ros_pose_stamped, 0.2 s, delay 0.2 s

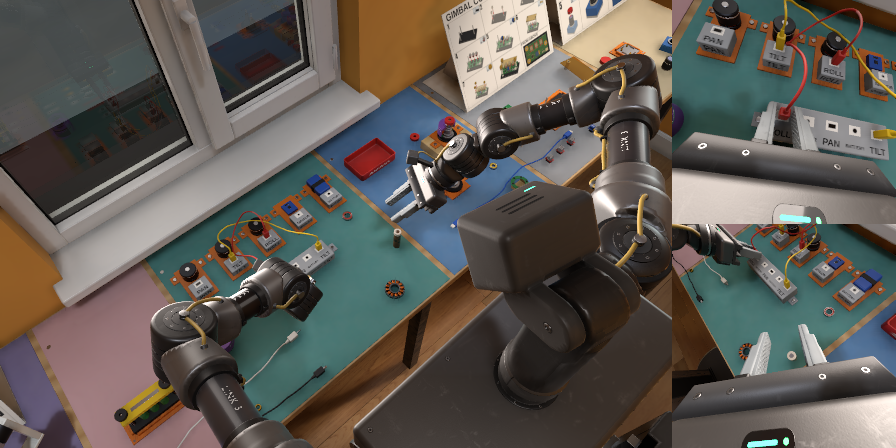R 508 -267 161, 34 62 -70, 88 -48 1, 40. L 609 44 47, 71 0 -70, 0 -100 0, 22. Base. Camera 32 243 1130, 46 -33 -83, -64 -77 -5
right_pose: {position: {x: 0.5075, y: -0.2666, z: 0.1614}, orientation: {x: -0.792, y: -0.472, z: -0.334, w: 0.195}}
right_gripper: {position: 0.0398}
left_pose: {position: {x: 0.6086, y: 0.0443, z: 0.0468}, orientation: {x: 0.922, y: 0.003, z: 0.388, w: 0.001}}
left_gripper: {position: 0.0218}
base: {forward: 0.0000, left: 0.0000, turn_left: 0.000}

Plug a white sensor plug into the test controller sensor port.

right_pose: {position: {x: 0.5074, y: -0.2665, z: 0.1613}, orientation: {x: -0.792, y: -0.472, z: -0.334, w: 0.195}}
left_pose: {position: {x: 0.5760, y: 0.0474, z: 0.0856}, orientation: {x: 0.930, y: 0.034, z: 0.365, w: 0.015}}
base: {forward: 0.0001, left: 0.0000, turn_left: 0.000}
